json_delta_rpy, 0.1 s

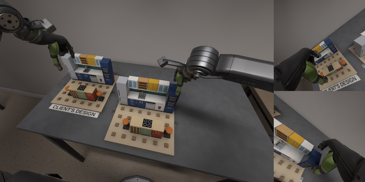R 510 -79 200, 0 0 -100, 100 0 0, 72, tips 15 3 125, 24 90 126, 7 90 125, -10 41 66, -21 40 59. L 462 397 294, 0 -1 -100, -100 -2 0, 51, tips 15 -2 125, 15 -92 126, 7 -43 74, -10 -41 66, -22 -39 59. Base. Head 12 47. Camera 101 19 575, 66 14 -73, 21 -98 0

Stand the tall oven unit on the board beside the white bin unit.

{"right": {"position": {"x": -2.7, "y": -16.9, "z": 12.6}, "grip": 0.77}}
